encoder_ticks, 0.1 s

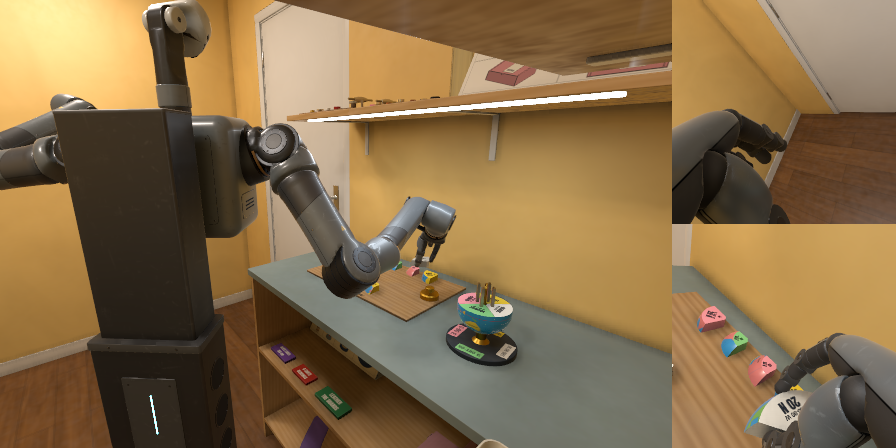R joints -30 29 41 114 62 -64 -4, 339 -578 116, 18 23 -96, 93 -37 8, 71, tips 17 30 123, 27 81 125, 6 153 101, -16 84 120. L joints -30 75 55 131 84 -82 23, 416 444 397, 0 -1 -100, -100 -1 0, 96, tips 17 13 122, 29 -106 123, 6 -107 125, -18 -107 121. Torso joints 739. Base. Camera -666 -384 495, 97 7 -25, 6 -100 -1
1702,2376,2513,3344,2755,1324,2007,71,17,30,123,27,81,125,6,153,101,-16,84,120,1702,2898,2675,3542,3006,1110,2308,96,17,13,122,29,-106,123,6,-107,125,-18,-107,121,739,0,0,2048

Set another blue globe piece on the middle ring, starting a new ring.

1672,2277,2535,3439,2556,1337,2235,56,19,40,121,26,72,124,6,153,101,-16,83,120,1702,2898,2675,3542,3006,1111,2308,96,17,13,122,29,-106,123,6,-107,125,-18,-107,121,740,0,0,2048
